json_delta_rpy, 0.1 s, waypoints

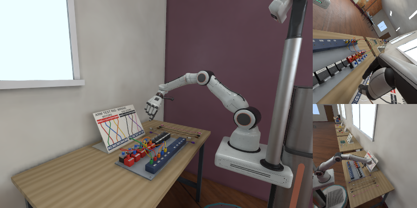R 729 -4 186, 27 20 -94, -30 95 11, 9, tips 21 45 176, 22 88 178, 9 62 106, -14 57 94, -30 56 84. Base. Camera 68 974 533, 52 -83 -19, -84 -53 2

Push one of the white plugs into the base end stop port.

{"arm": {"position": {"x": -0.7, "y": 0.6, "z": 0.0}, "rotation": {"roll": -0.1, "pitch": -0.1, "yaw": 0.1}, "thumb": {"thumb_x": 0.0, "thumb_y": -0.6, "thumb_z": -0.1}, "index": {"index_x": -0.2, "index_y": 0.0, "index_z": -0.1}, "middle": {"middle_x": -0.1, "middle_y": 0.0, "middle_z": 0.2}, "little": {"little_x": 0.4, "little_y": 0.1, "little_z": 0.1}}, "base": {"forward": -0.2, "left": -53.7, "turn_left": 0.0}}
